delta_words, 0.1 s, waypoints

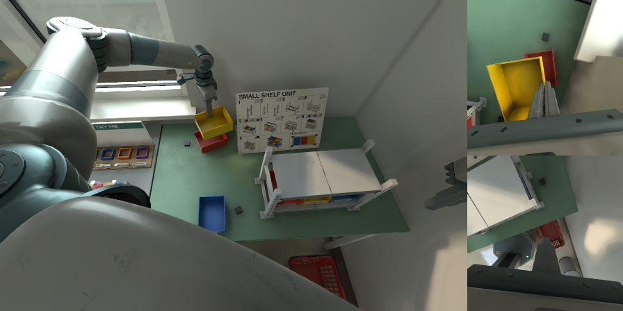R 525 517 169, -1 100 0, 90 1 -45, 0. L -112 665 641, 0 100 1, -43 -1 90, 2. Base. Head 27 58. Camera 865, 0 85 53, 100 0 0

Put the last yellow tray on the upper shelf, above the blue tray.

R left 1 near 1 tipaway 0 L right 91 up 103 near 88 tipaway 0 close 2 B501500499 E498499
